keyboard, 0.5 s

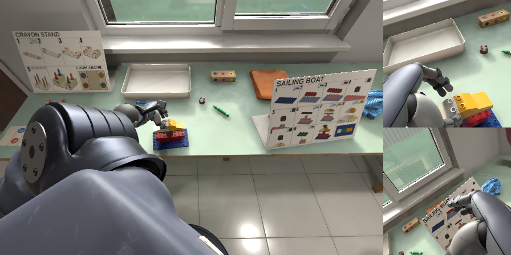R 369 218 190, -53 53 66, 77 -3 64, 96, tips 15 -12 123, 21 106 124, 4 106 125, -13 107 122, -28 104 102. L -107 565 434, 39 92 6, 12 2 -99, 40, tips 17 -20 123, 24 -76 125, 7 -75 125, -10 -40 58, -22 -41 52. Base. Head 49 54. Camera 1454, 0 81 58, 100 0 0

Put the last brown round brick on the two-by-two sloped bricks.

L> d59 r2 w79 i4 q23 l3 z8 thumb -1 2 1 index 0 -1 0 middle -1 -2 1 ring 0 0 3 little 0 1 5
